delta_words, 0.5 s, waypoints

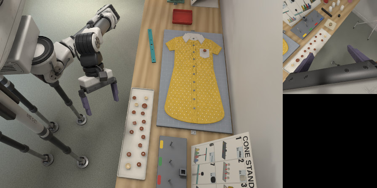R -141 682 331, 14 81 -57, -72 -32 -62, 110. Base. Camera 984, 0 88 48, 100 0 0

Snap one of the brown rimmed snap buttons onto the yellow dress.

R right 0 B472577622
